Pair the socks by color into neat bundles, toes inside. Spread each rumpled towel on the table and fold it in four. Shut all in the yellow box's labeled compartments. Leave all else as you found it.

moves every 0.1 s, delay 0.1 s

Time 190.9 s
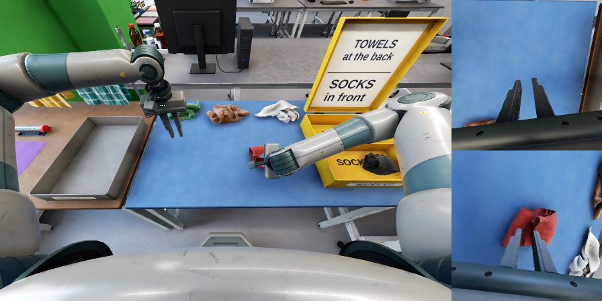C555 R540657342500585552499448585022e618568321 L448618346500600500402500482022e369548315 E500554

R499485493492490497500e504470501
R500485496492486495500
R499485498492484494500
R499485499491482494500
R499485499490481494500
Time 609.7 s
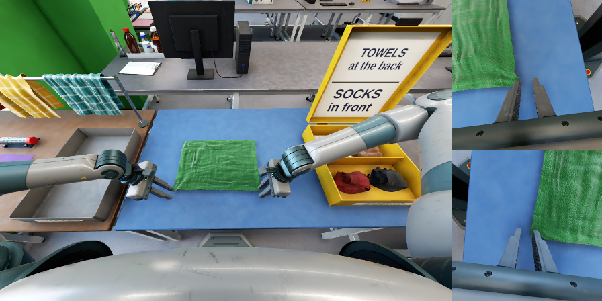C555 R535663305480598500500499600024e625563316 L437663303534594500501500400024e340576270 E500554

R502483501500500496500 L497483504500500512500
R501482501500500496500 L498481504500500511500
R501481502500500497500 L499480505500500510500
R501483503500500497500 L499482505500500508500
R501488502 L500487504500500505500
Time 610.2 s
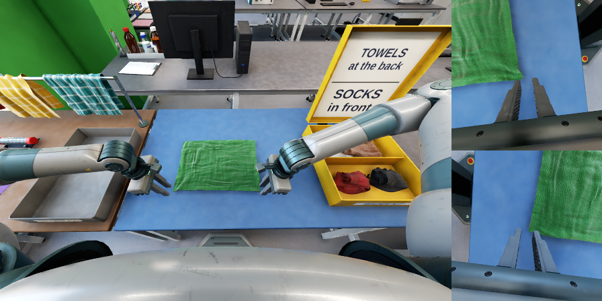C555 R536656306485599501500499600024e623557318 L436656305519598500501500400024e344576279 E500554

hold
hold
hold
R499500501500500499518 L504500501501500502518
R497500504501500497500 L507500504502500504500
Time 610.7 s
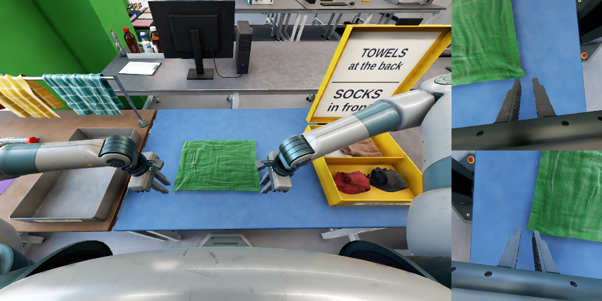C555 R536654307487599500500500600032e622556319 L436654305517599500501500400036e345575281 E500554

R495503506502500495500 L510503507502500507500
R494505508503500494500 L510505508502500508500
R495509508503500493500e470501519 L511508509503500509500
R495510509503500493500 L510510509504500509500
R496513508503500493500 L510513509504500509500
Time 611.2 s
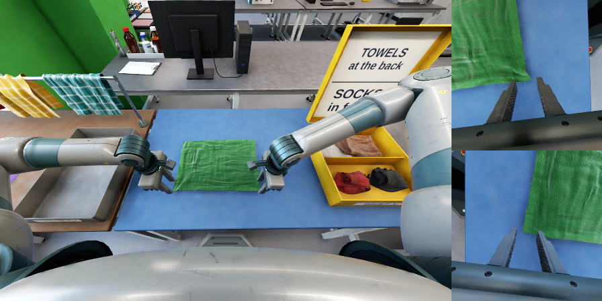C555 R533656310495600504499496600042e612555326 L440656309506600504501504400042e353580293 E500554

R496514507502501495500 L508515507503500507500e522512522
R497517505 L507517505
R498517504501500499500 L505517504
R499513502 L503513502
hold
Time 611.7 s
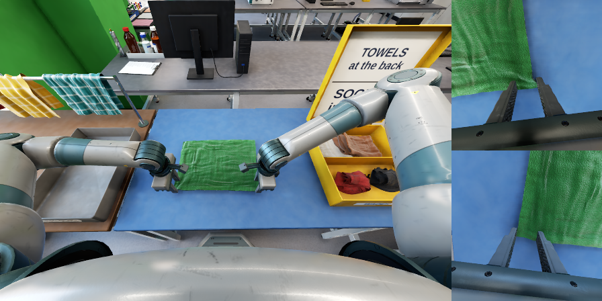C555 R532664312500600505500495600042e606561329 L443664312500600506500506400042e360585299 E500554

hold
hold
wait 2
R500501499 L500500499
R500502499 L500501499
R500503499 L500502499
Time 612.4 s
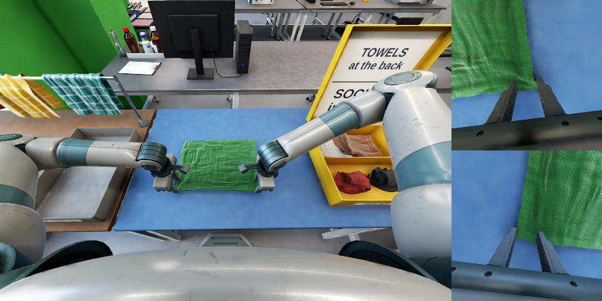C555 R532664313500600506499494600042e606561329 L443664312500600506500506400042e360586299 E500554

L500503499
R500502499
R501502499 L501502499
R501503499 L501502499
R501503499 L501503499
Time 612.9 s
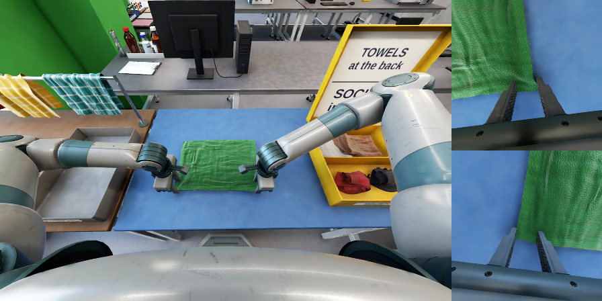C555 R532666313500600506499494600042e606562329 L443666312500600506500506400042e360586298 E500554

R500503499
R500503500 L500502499
R500503500 L500502500
L500503500
R500502499 L500503500
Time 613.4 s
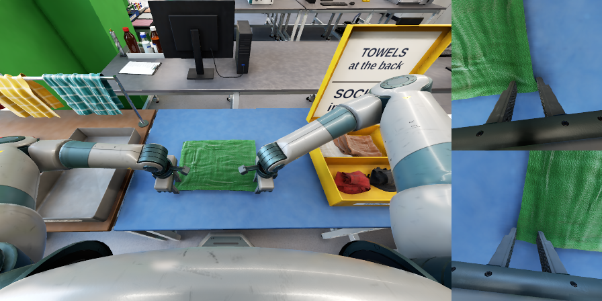C555 R532667313500600506499494600042e606563329 L443667312500600506500506400042e360587298 E500554

hold
hold
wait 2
R500502500500500500492 L500501499500500500492
hold
L500501500500500500492
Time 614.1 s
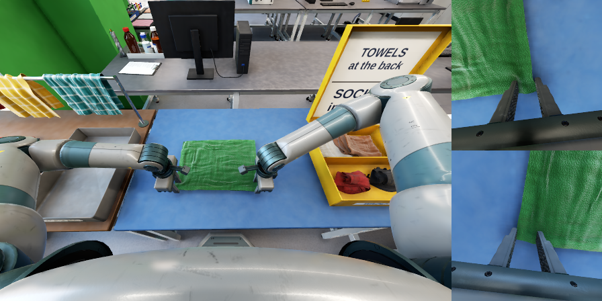C555 R532667313500600505499495600034e606563329 L443667312500600506500506400034e360587299 E500554

R501501500501500500492
L500501500501500500492
R501501499501500500492
R501502499 L500501499500500500492
R501502499500501500492
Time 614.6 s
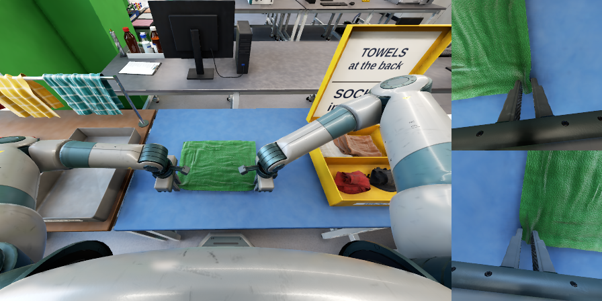C555 R532667313499600506499494600018e606564329 L443667312500600506500506400014e360587299 E500554

L500502499500500500494
R501502499500500500495
L500502499500500500497
R501502498500500500497
hold
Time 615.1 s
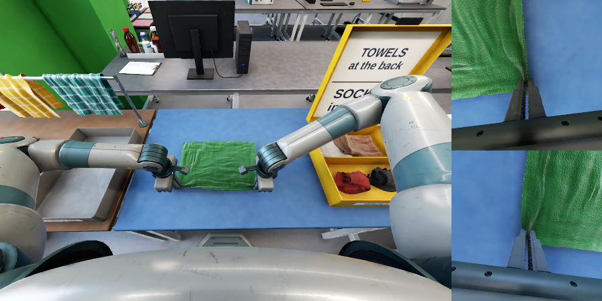C555 R532667313499600506499494600005e606564329 L443667312500600506500506400006e360587298 E500554

hold
L500501499500500501497
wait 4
L501502499
hold
hold
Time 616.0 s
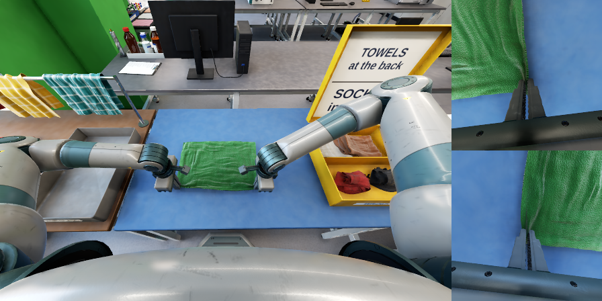C555 R532667313499600506500494600005e606564329 L443667312500600506500506400006e360587299 E500554

hold
L500501498
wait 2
R501496501499500499500 L500496501
R501490503498500499500 L500490504499500500500
R501485506498500499500 L500484507498500499500
R500481509498500499500 L500481509
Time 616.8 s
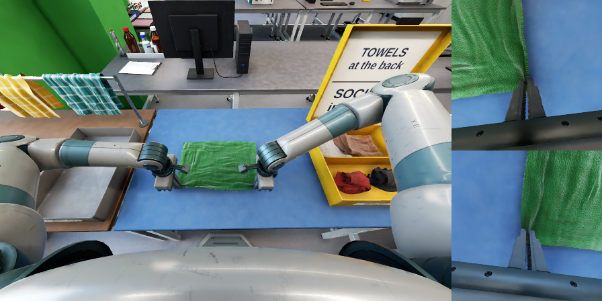C555 R532664314500600505500495600005e606561329 L443664313500600505501505400006e360585299 E500554

R500481510498500500500 L500481510497500500500
R500480512497500500500 L500481511497500500500
R501480514496500500500 L501480514496500500500
R501479516496500500500e502476499 L501479516496500500500e502492506
R501479519495500500500 L501479519495500500500e505483511
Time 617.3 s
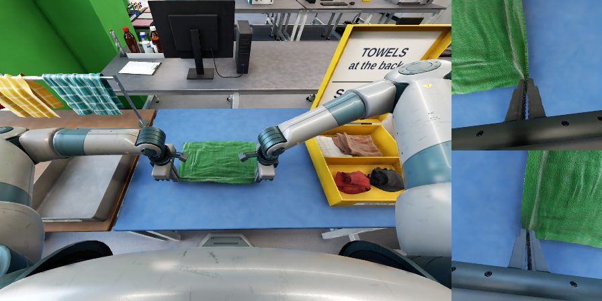C555 R532656319500600500500500600005e608553328 L443656319501600501501501400006e360580301 E500554

R501480521495500500500 L500479522495500500500
R501481524494500500500 L500480526494500500500
R501483526493500500500 L500482527493500500500
R500484529493499500500 L500484530493500500500
R501486532492500500500 L500486532493500500500
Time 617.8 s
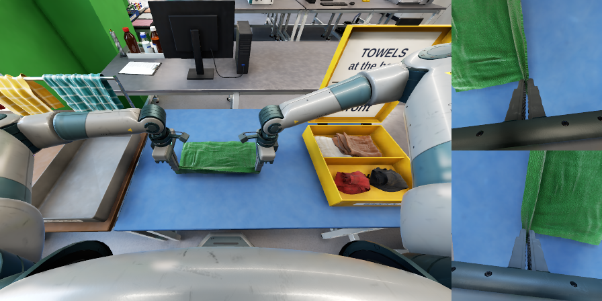C555 R532649330500600491500509600005e608546327 L442649330501600492501492400006e363574306 E500554

R501489533492500500500 L500489534492500501500
R501493534492500500500 L500493535492500501500
R501500534492500500500 L500499535492500501500
R501505534492500500500 L500504535492500500500
R501508532492500500500 L500508533492500500500
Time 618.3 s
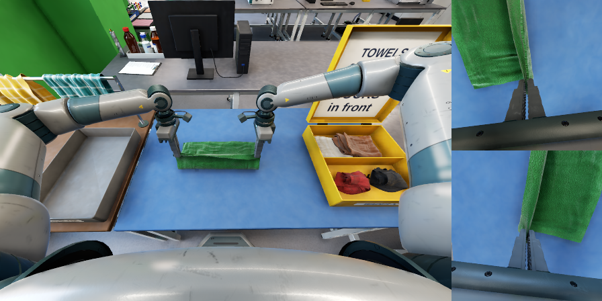C555 R532647344500598479500521598005e604548329 L442647344500598480501480402006e370573313 E500554

R501511530492500500500 L500511531492500500500
R501513527492500500500 L500513527492500500500
R501515525493500500500e475517511 L499515525493500500500
R501517522494500500500e475519510 L500517522493500500500
R501518519494500499500 L500518520494500501500
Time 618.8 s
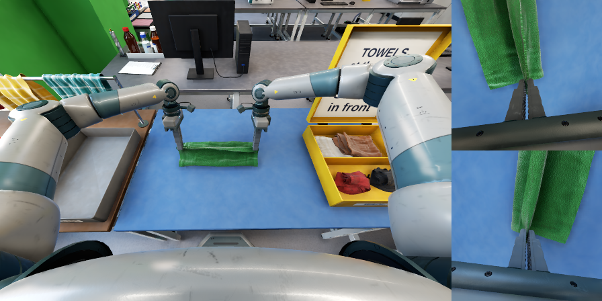C555 R532653356500595468500532595005e596554333 L442652356501595468500468405006e380576320 E500554

R501518516494500499500 L500518517495500501500
R501517515495500500500 L500517516495500501500
R501516513496500500500 L500516514496500500500
R501515512496500500500 L500515512496500500500
R501515510496499500500 L500515510496500500500
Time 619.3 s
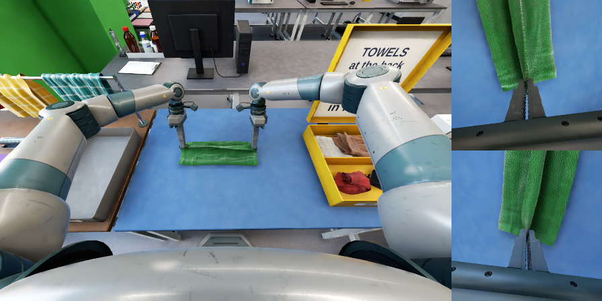C555 R532660363500592460500540592005e588562335 L442660363501592461501461408005e389580324 E500554

R500514508496499500500 L500514508496500500500
R500510505 L500510505
R500505502
L500500500
hold
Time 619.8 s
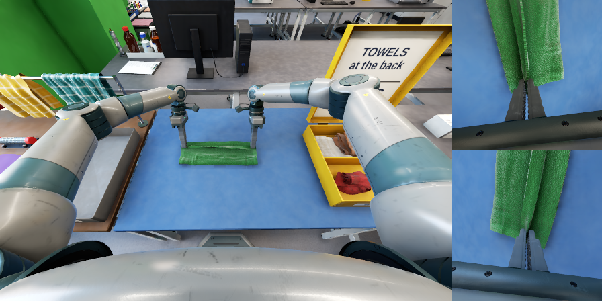C555 R532664365501590457499543590005e583567336 L442664366501591458501458409005e394582325 E500554

hold
hold
R501499500500501500515 L500499500500500501514
R501498499 L500498499
R501497499 L500497499
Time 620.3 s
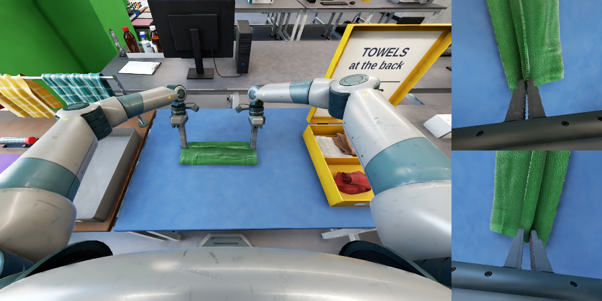C555 R532664365501590457500543590020e583567336 L442664366500591458501458409019e395582326 E500554

R501496499 L500496499
hold
hold
hold
R500499503502500500500 L500498502501500500500
R500498508504500500500 L500498506503500500500
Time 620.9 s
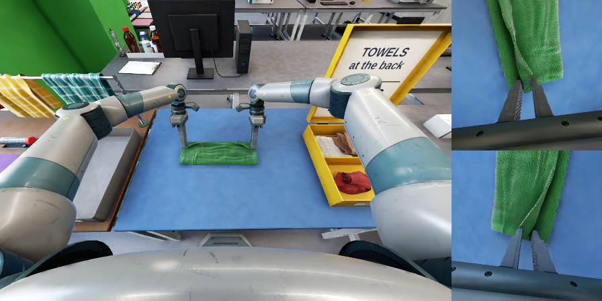C555 R532663366500591457500543591020e584566336 L442663366500591458501458409019e395582326 E500554

R499497512506500500500 L501497510505500500500
R499497515507500500500 L501498512507500500500
R499498518508500500500 L501498514507500500500
R500499521508500500500 L500499517507500500500
R500499524508500501500 L500499520507500500500
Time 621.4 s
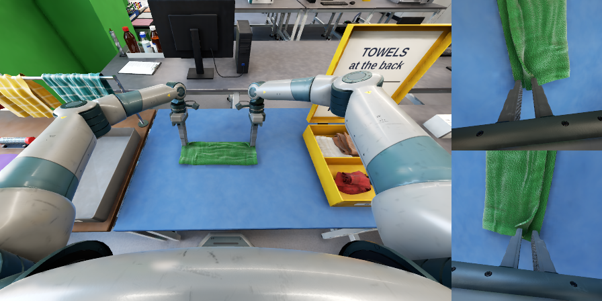C555 R532663373501594466500534594020e583565336 L442663372500594466501466406019e394580326 E500554

R500499525508500501500 L500500523507500500500
R501499523508500500500 L501499521508500500500
R500498518507500500500 L501498517508500500500
R501495513507500500500 L500494511508500500500
R501490508507500500500 L499490507508500500500
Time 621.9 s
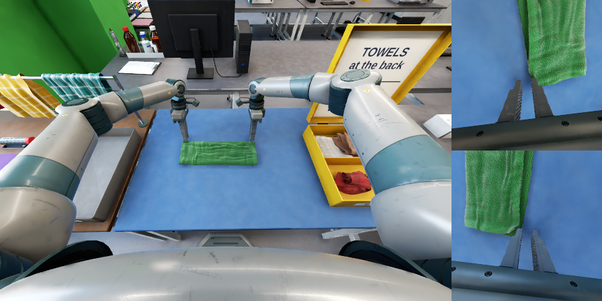C555 R532662382500597476500524597020e582564336 L442663380500597476501476403019e395579327 E500554

R501486504507500500500 L499485505507500500500
R501483502506500500500 L499482503506500500500
R502481502506500500500 L500482502505500500500
R502482501505500500500e506484499 L500483501504500500500
R501487500 L500487500503500500500
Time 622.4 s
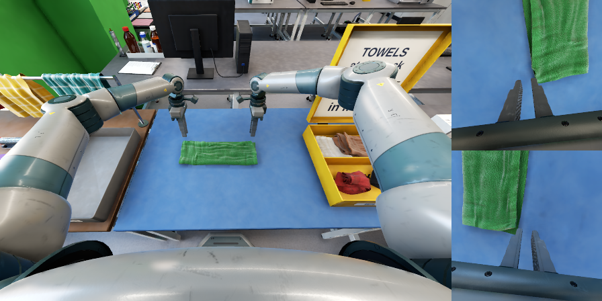C555 R532656384500599485500515599020e587557336 L442656382500599484501484401019e390575325 E500554

hold
hold
hold
R503497499500497500534 L500497497500504499531
R505495498501495500500 L500495495501507499500
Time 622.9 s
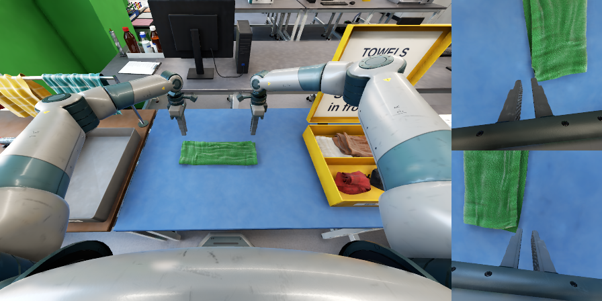C555 R532655384500599486499514599021e587555336 L441655382500599486500486401031e389574325 E500554

R508494497501493501500 L500494494501510498500
R508493497501493501500 L500493493501510498500
R509493496501492501500 L500493493501511498500
R509493496501491501500 L500493493502512498500
R510492496501491501500 L501494493502513498500
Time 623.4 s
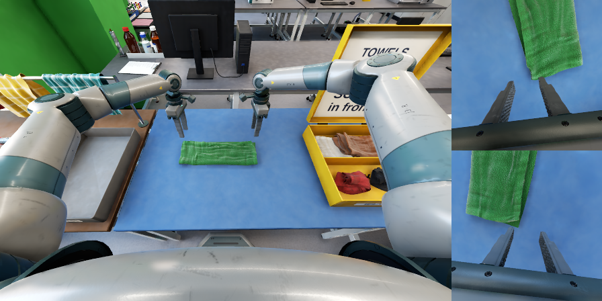C555 R536652383500599488488512599054e591553334 L441652380501599487485488402050e386573324 E500554

R511491496501491501500 L501494492502513498500
R512490495501490501500 L501493492501514497500e495495498
R513490495502489501500 L500493491502514497500
R514489494502489501500 L500493491502516497500
R515488494502488501500 L501494490502516497500
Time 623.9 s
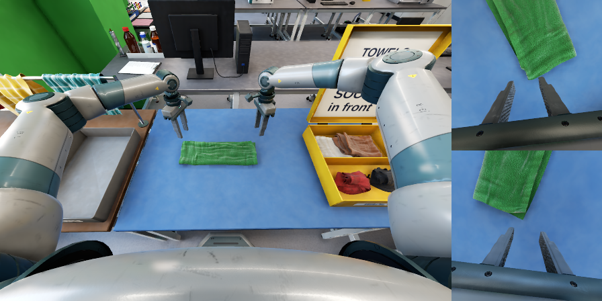C555 R540649381500599490473510596054e597551332 L442650377502599490464491407050e382571322 E500554

R517487493501488501500 L501495489502517497500
R518487493501487501500 L501495489502518497500
R519486492501486501500 L501496488502519497500
R520485492502485502500 L501497488502520497500
R522484491502484502500 L500498488502520497500
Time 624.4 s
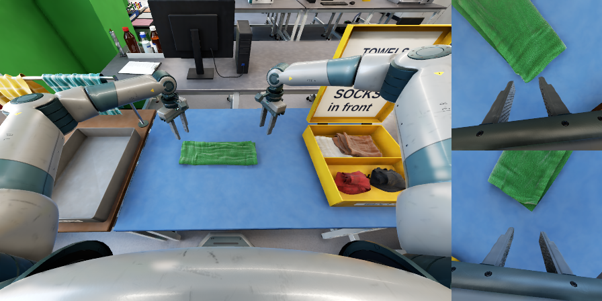C555 R548644379500600492455507589054e606547328 L442649373504600492441496419050e378571319 E500554

R523484490502483501500 L501499487503521497500
R525482489502481501500 L501500486503521497500
R526481488502479500500 L501501485503521497500
R528480487501479501500 L501502484503521498500
R529480486501479500500 L501503484503521498500
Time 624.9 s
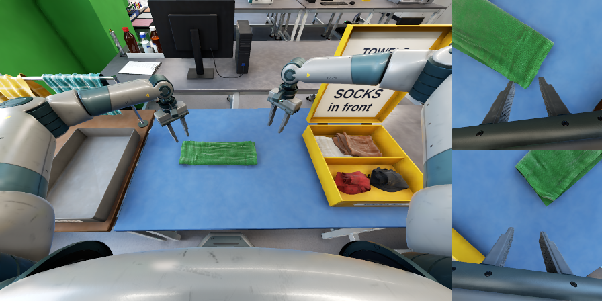C555 R558637375501600496432504573054e617544321 L442649367506600495419502441050e373571316 E500554

R530479486501479501500e524490481 L501504484504521498500
R530480486502479500500e524491480 L501505485503521498500
R529480486502480501500e524492479 L501506486503520498500
R528481487501481500500e521492480 L501506487503519498500
R526482488501482501500 L501507488503518498500
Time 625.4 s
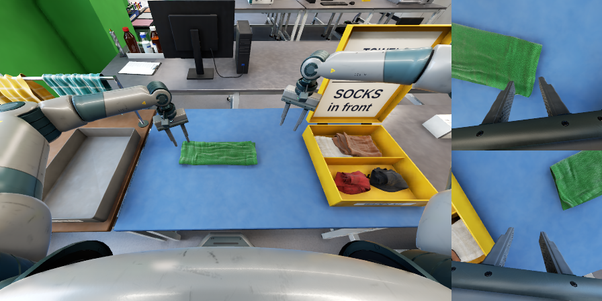C555 R571629370500600498414501550054e628540312 L442652362508600498406507468050e369573313 E500554

R524483489501482500500 L501507490503518498500
R522484490501483500500 L501507492503517498500
R520485491501484500500 L501507494502516498500
R518487491501485500500 L501507496502512499500
R516488493501486500500 L500508497501509499500
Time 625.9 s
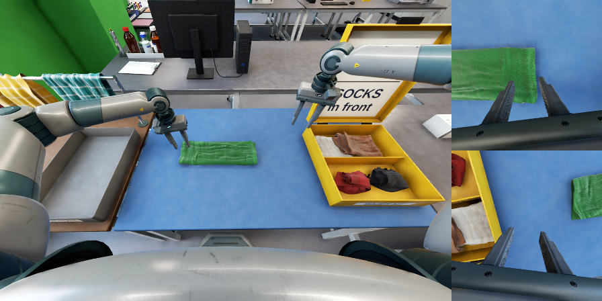C555 R580622366500600500404500527054e636538304 L443654359510599500401510492050e367574311 E500554

R514489494500486500500 L500510498501505500500
R513490494500487500500 L500511498501504500500
R512491494499488500500 L501513498
R511492495500489500500 L500513498500502500500
R510492496500489500500 L500514498500502500500
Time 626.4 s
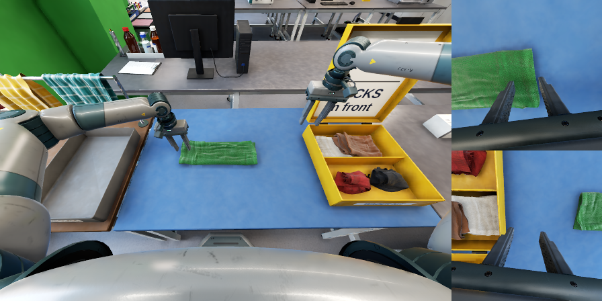C555 R586618364500600500400500509054e640537299 L443660358510599500401510498050e368577310 E500554

R509493496500490500500 L500513499500502500500
R507495497500493500500 L500509499
hold
R501498499
hold
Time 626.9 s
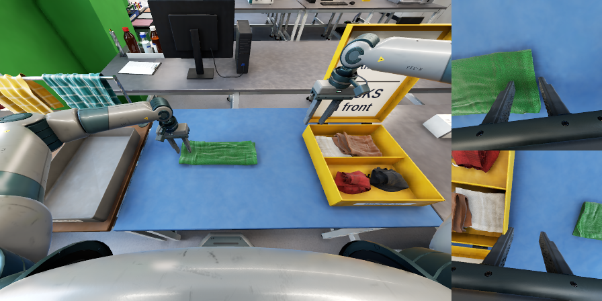C555 R588616364500600500400500500054e642537297 L443663358510599500401510499050e368578310 E500554

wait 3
R499499499 L499499499
hold
hold
L499500499
R499498499 L499501499
L500503499
L500504499
L500504499
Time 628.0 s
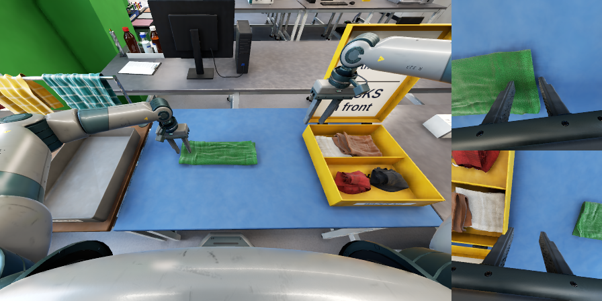C555 R588616364500600500400500500054e641537298 L443664358510599500401510499050e368579310 E500554

L500503499
L500503499
L500503499
L500504499
L500504499
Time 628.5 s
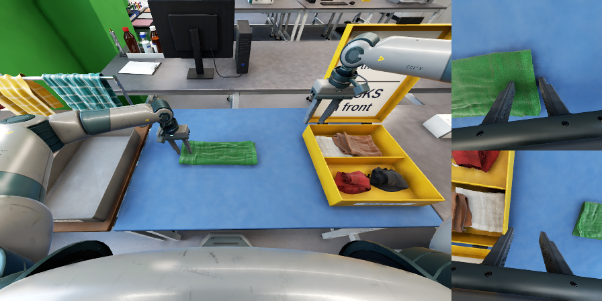C555 R588616364500600500400500500054e641537298 L443666358510599500401510499050e369580310 E500554

L501504499
hold
L500502499
hold
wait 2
L500502499500500500492
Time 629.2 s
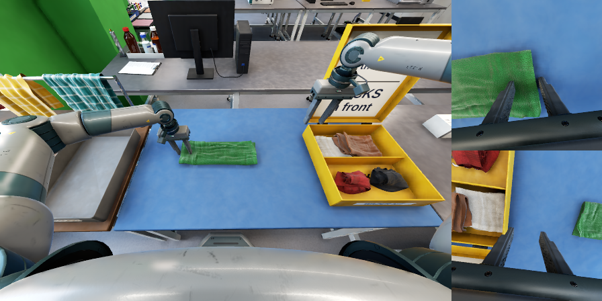C555 R588616364500600500400500500054e641537298 L443667358510599500401510499050e369580310 E500554

hold
L499502498500500500492
hold
R499499499 L498502498500500501492
hold
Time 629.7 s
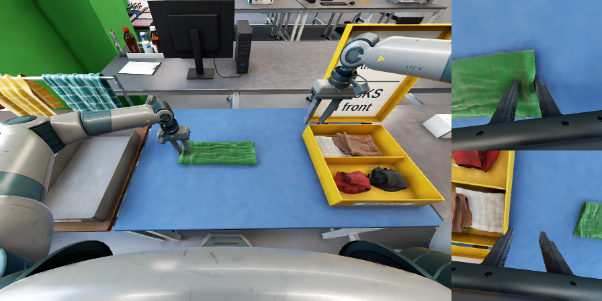C555 R588616364500600500400500500054e641537298 L444667358511599500401511499027e368580310 E500554

L498503499500500501492
hold
L498503499500500501492
R499499499
L498503499500500501494
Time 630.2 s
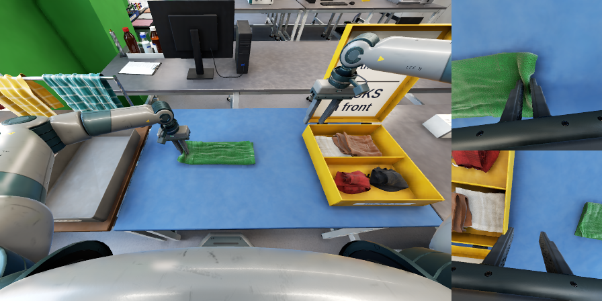C555 R588616364499600500400499500054e641537298 L444666359511599500401511499015e369580310 E500554

hold
L498503499500500500495
hold
L498503499
hold
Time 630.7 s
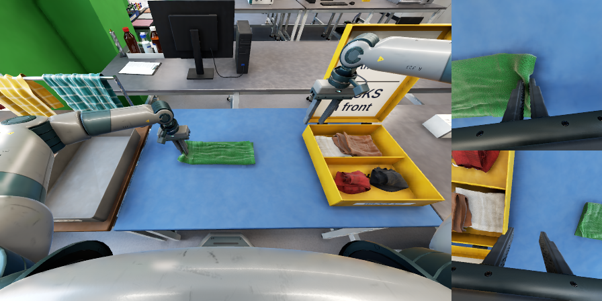C555 R588616364500600500400500500054e641537298 L444666359511599500401511499011e368580310 E500554

L499502499500500501496
hold
L499503499
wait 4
L498502499
hold
hold
L502495499500500501492
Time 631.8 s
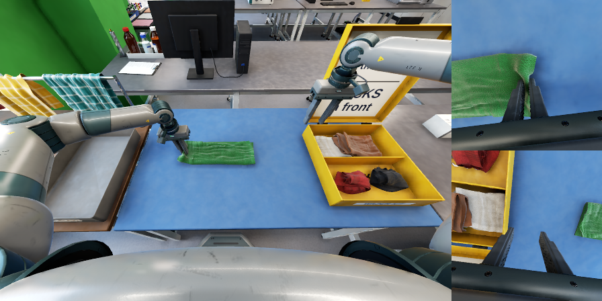C555 R588616364500600500400500500054e641537298 L444666358511599500401511500010e368580310 E500554

L505490499500500502500
L508486499500500502497
L510484499500500503500
L511481499500500502497
L512480499500500503497
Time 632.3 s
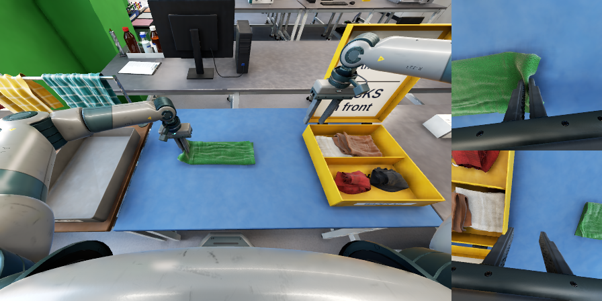C555 R588616364500600500400500500054e641537297 L447661358507600500400508499008e371578313 E500554

L513480499500500502497
L516480498500500503500
L517479499500500503500
L519478499500500503500
L521478499500500503500
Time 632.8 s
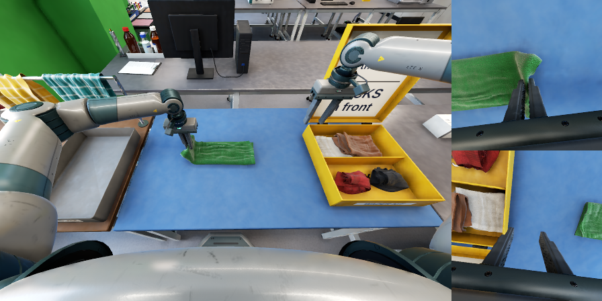C555 R588616364500600500400500500054e641537298 L453653358503600500400503499008e377574318 E500554

L523479499500500503497
L526480499500500504500
L527481499500500504500
L530481499500500505500
L532482499500501505500
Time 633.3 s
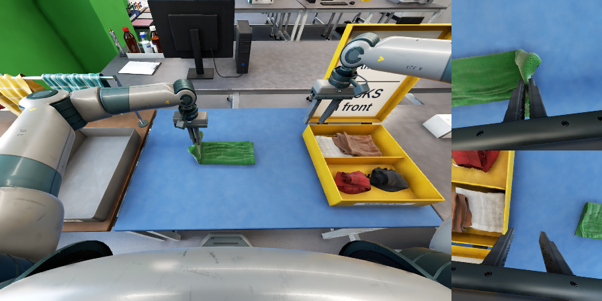C555 R588616364500600500400500500054e641537298 L464645358498600500400498499008e387570325 E500554

L535482499500500506500
L536484499500500506500
L537487498500500506500
L537490499500500506500
L538494499500500506500
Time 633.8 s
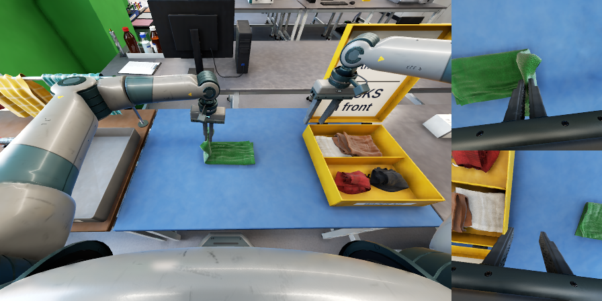C555 R588616364500600500400500500054e641537297 L479639358490599500401490499008e405566334 E500554

L538499499500500506497
L538503498500500505500
L538507498501500505500
L537509499501500505500
L536511499501500505500
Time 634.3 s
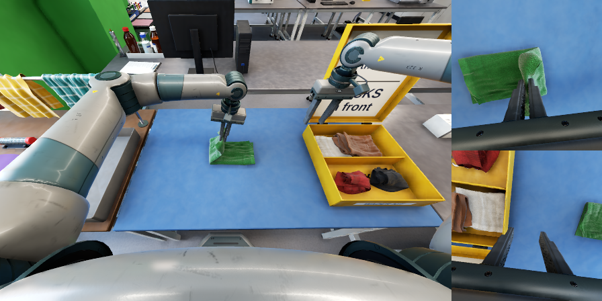C555 R588616364500600500400500500054e641537297 L496640358482598499402482499008e426566338 E500554

L533512499500500505500
L530513498500501505500
L527515499500501504500
L526516499501500504500
L523518499501500503500
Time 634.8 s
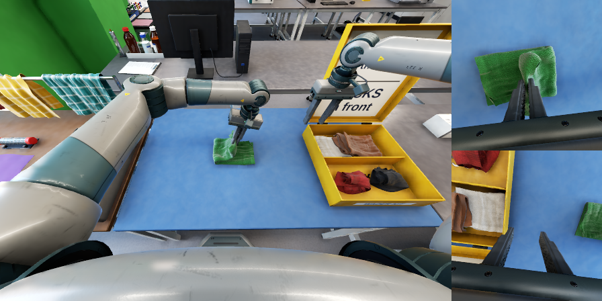C555 R588616363500600500400500500054e641537297 L509646358475597499403475500008e443569338 E500554

L522518499501500503500
L520518499501500503500
L519517499501500503500
L517517499
L516516499500500502500
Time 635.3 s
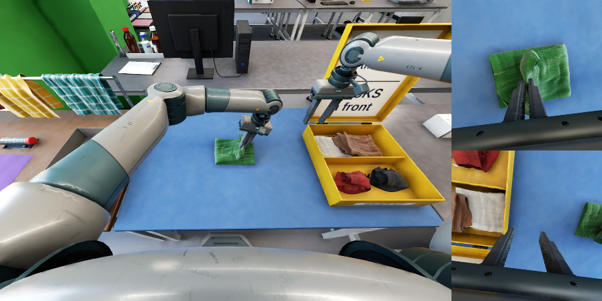C555 R587616364500600500400500500054e641537298 L518654358471596500404471499008e456574336 E500554

L514515499
L514514498500500501500
L513514499
L512513499501500501500
L508509499
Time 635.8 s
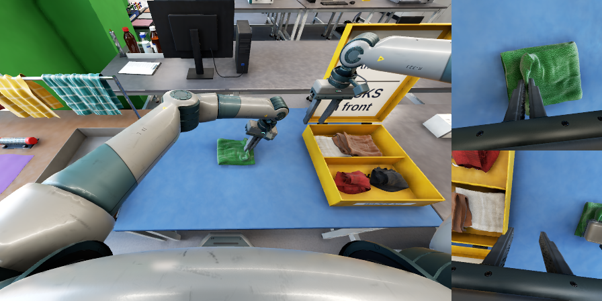C555 R587616364500600500400500500054e641537298 L524661358470595499405470499008e465578333 E500554

hold
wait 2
L499499499
hold
L500499497
L500498495
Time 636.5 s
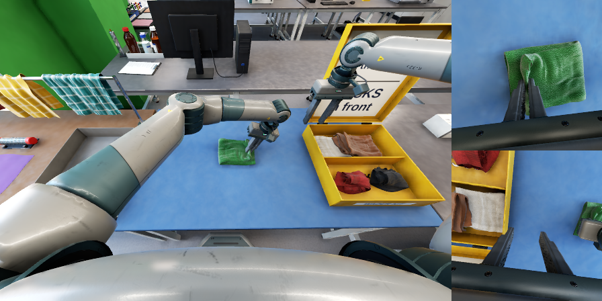C555 R587616364499600500400499500054e641537298 L525662358469595500405469499008e467578332 E500554

L499497493500501500500
L499497493
L499497495
hold
hold
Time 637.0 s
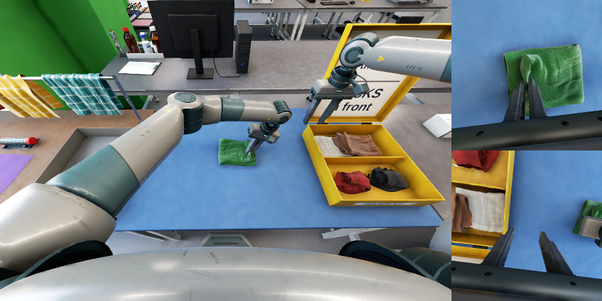C555 R587616364499600500400499500054e641537298 L525661357469595500405469500008e466578332 E500554

hold
hold
hold
hold
L499499499500500500516
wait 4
